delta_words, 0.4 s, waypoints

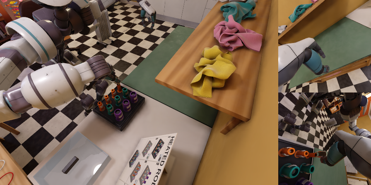R -157 561 563, 43 87 25, -51 0 86, 12, tips 21 34 153, 23 78 155, 9 55 79. L 54 482 1037, 0 100 1, -86 -1 50, 22, tips 21 -28 153, 22 -87 155, 9 -55 93. Base. Camera 722, -3 78 62, 100 3 0

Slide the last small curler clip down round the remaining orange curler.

R right 3 down 12 away 1 cw 3 close 12t501511497i501489497m500500500 Lt500500500i500500500m500500500 B500500500
